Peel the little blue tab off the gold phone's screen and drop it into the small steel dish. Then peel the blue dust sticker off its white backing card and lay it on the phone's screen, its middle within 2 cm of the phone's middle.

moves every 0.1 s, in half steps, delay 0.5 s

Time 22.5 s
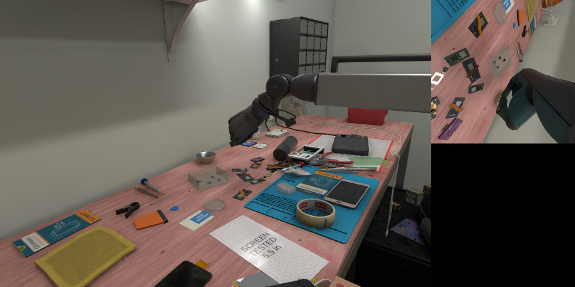C517 R516563455492569572411527464000t518541603i520553602m507533575r492529569l483531561e563518417

R473508528486522525500
R475508528484522525500
R475506528485522527500
R475508528484520525500
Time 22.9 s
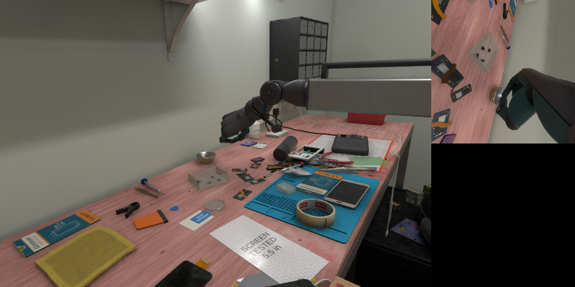C517 R510564461492574567403509479000t518541603i520553602m507533575r492529569l483531561e560521422

R476510525482520526500
R476510525480520526500
R478510525480518526500
R478512525482518524500
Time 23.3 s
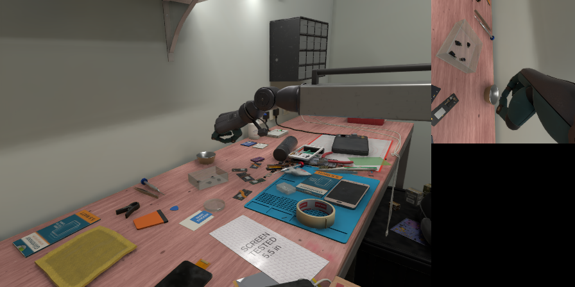C517 R503566467489580559401487499000t518541603i520553602m507533575r492529569l483531561e556526427

R478514525480520524500
R480514526478518525500
R482516526477518523500
R482516524477518523500
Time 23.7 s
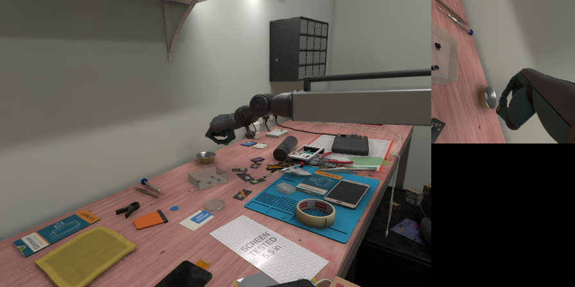C517 R498567472482584551406471515000t518541603i520553602m507533575r492529569l483531561e553530431

R484514519481516520500
R489512513487510514500
R494508508492506508500
R499502504
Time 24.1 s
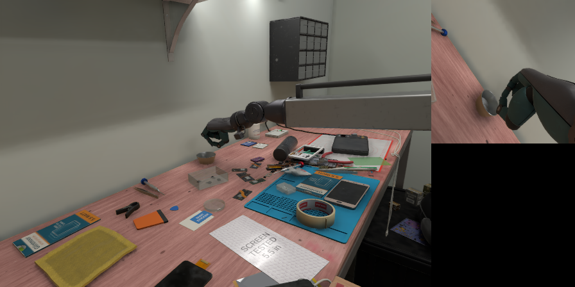C517 R492571478471587539417457536000t518541603i520553602m507533575r492529569l483531561e550536436

hold
hold
hold
hold
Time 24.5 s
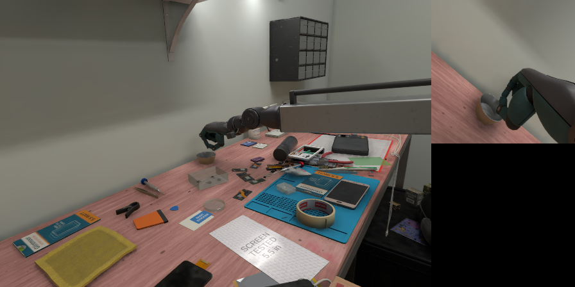C517 R488574481462588530429452552000t518541603i520553602m507533575r492529569l483531561e548540440

hold
R500498500
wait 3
R502504501t500501499i500499499m500500501r499500499
R502510501t500496502i499505501m500501503r499500503l501500504
Rt500491502i498511503r499502505l500501505
Rt499491501i498512503m499503510r500502505l499501506
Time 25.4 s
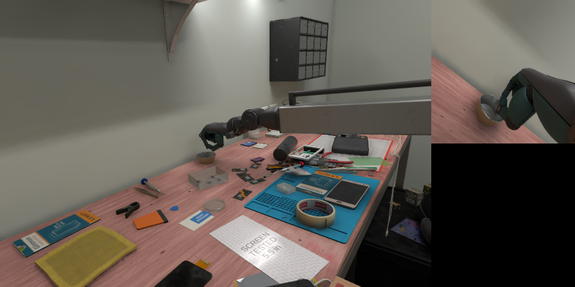C517 R488574482462588529430452553000t518541603i520553602m507533575r492529569l483531561e548541440

R500500500t500491501r500501503l499501505
Rt500495501m500501505r500501503l500500503
Rt500498499m500501502r500500502l500501502
Ri500501500r500500502l500501502
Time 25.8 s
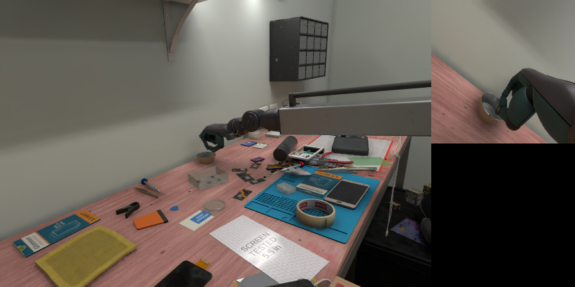C517 R488576482462587529430452553000t518539604i519556603m507534577r492529571l483531563e548542440

Rt500500499
hold
R502498499498500499500l500500501
R511494495492502492500
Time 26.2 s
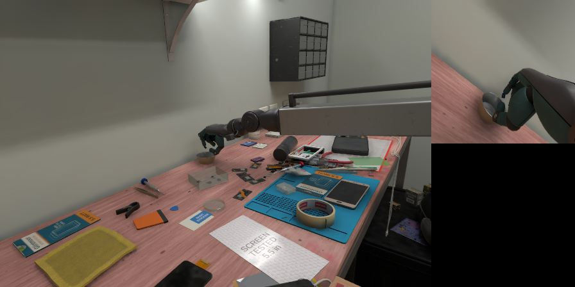C517 R488576482462587529430452553007t517529605i518566605m506536586r492532577l482532568e548542440

R520490488484502486500
R522494483481502483500
R522498483480504481500
R522502483480504481500
R523506485481502483500
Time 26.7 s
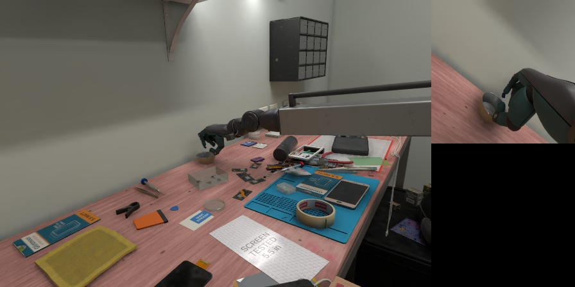C517 R488576482462588529430452553007t517529604i518566605m506536587r492531578l482533570e548541440

R514504492487500489500
R504500499495500495500
hold
hold
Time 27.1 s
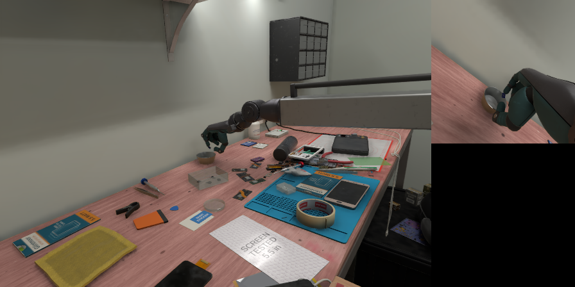C517 R493575478474595518427469560007t518529604i518566605m506536587r492531578l482533570e548534440

Rt503493507i503495502m499494496r500495494l502497495
Rt505487511m499495491r500496492
Rt505486510i502494502m500495490r500496492l501497495
Rt505484508i501501503m500497491
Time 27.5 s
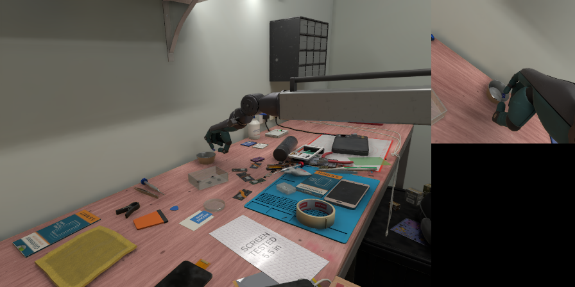C517 R496576475482598508425481563007t518529604i518566605m506536587r492531578l482533570e548530441

Rt504483506i500509504r500499496
Rt504482504i500511504
Rt504482502i500509503
Rt503481500i500505503
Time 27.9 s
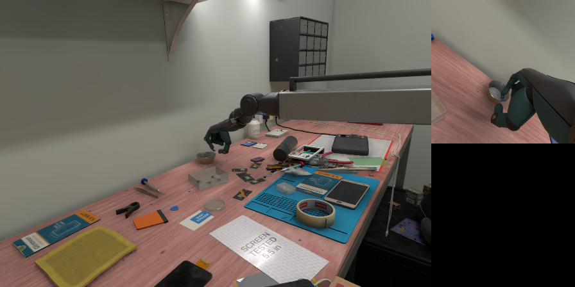C517 R496576475482598508425481563010t520523610i520563607m505532582r492528574l483530566e548530441

Rt503486498i500504502
Rt505492498i500504502
Rt506497498i500504502
Ri500503502
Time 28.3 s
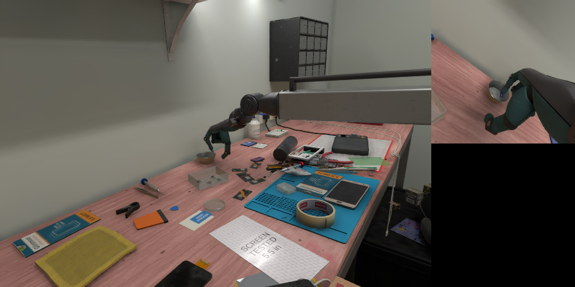C517 R496576475482598508425481563032t526502620i521569611m505529574r492526570l482529563e548530441

Rt506500499i500503502
Rt508500499i500504502
Rt511500498i500504502
Rt512500497i500505501
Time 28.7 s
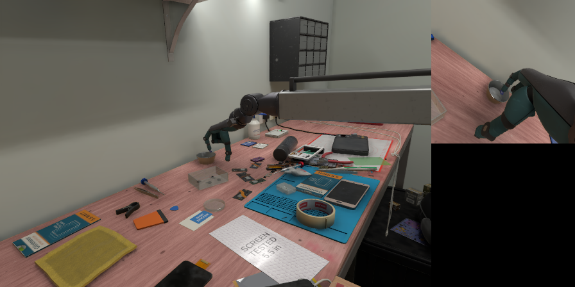C517 R496576475482598508425481563054t531483619i521575614m505529574r492526570l482528563e548530441

Rt512500496i500505501
Rt512500496i500505501
Rt512501496i500504501
Rt511501496i500504501
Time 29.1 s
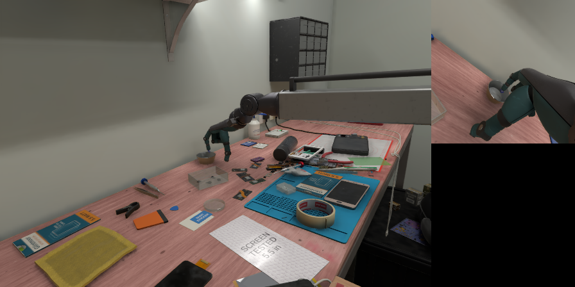C517 R496576475482598508425481563057t539482618i521580617m505529574r492526570l482528563e548530441

Rt511501495i500504501
Rt511502494i500505500
Rt511502494i500505500
Rt510502494i500505500
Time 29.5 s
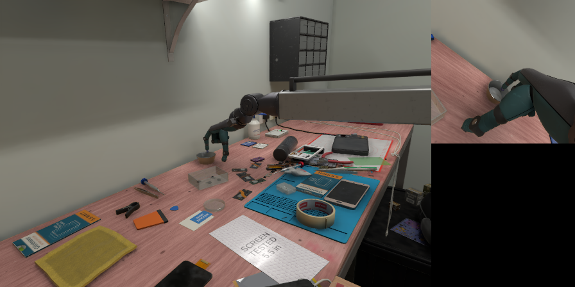C517 R496576475482598508425481563060t555482613i521586619m505529574r492526570l482528563e548530441

Rt509502494i500504500
Rt509502494i500504500
Rt509502494i501505500
Rt508502494i500505499
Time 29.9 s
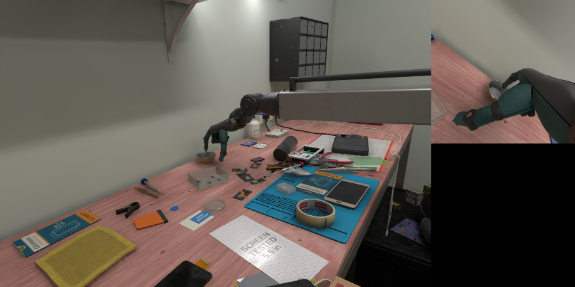C517 R496576475482598508425481563062t569484607i521592620m505529574r492526570l482528563e548530441

Rt508503493i500507498
Rt508503492i500507497
Rt508503492i501505498
Rt507503493
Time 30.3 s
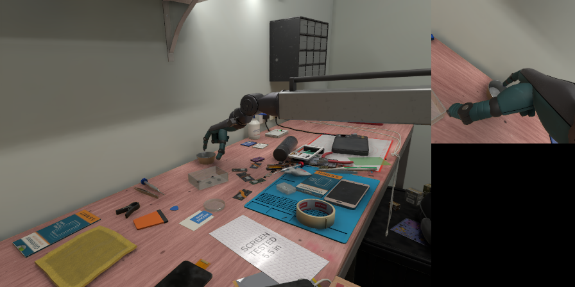C517 R496576475482598508425481563062t582487600i521598620m505529574r492526570l482528563e548530441

Rt506503494
Rt506503494
Rt506503493
Rt503502496i500500501
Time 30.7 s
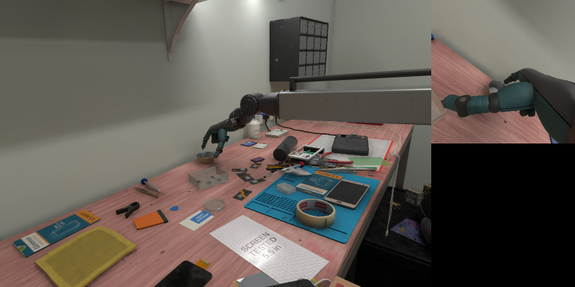C517 R496576475482598508425481563063t593490591i521606618m505529574r492526570l482528563e548530441

Rt506516496i500505498m500501508r499500500
Rt502547499i502515491m500517533r498507520l500502505
Rt485577498i503523484m499567549r494543547l494517530
Rt455587497i504523482m502607521r492594535l483554538
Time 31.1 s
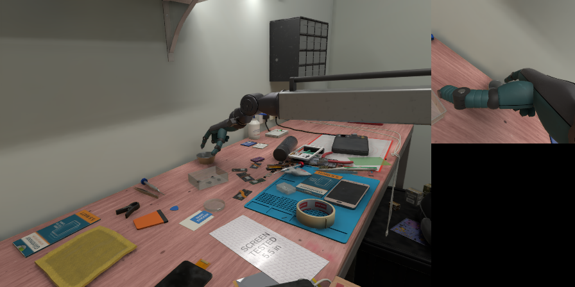C517 R496576475482598508425481563060t601494582i522608617m505529574r492526570l482528563e548530441

Rt450564496m501593493r493601502l475580515
Rt462532499m496556473r496567480l484568492
Rt488506502i500503496m498516488r499525483l495534485
Rt497500502i500496503m498501499r500509491l500513489
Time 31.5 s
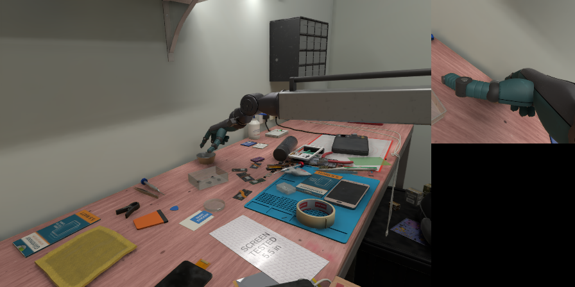C517 R496576475482598508425481563045t609514577i523615614m503532587r491527575l482529564e547530441

Rt502497503i498479513m500484511r501498502l501504496
Rt502496504i498466515m500466515r502478513l502491506
Rt503495504i498462509m500461511r503463515l505475512
Rt503497502m500467504r503458509l505471509
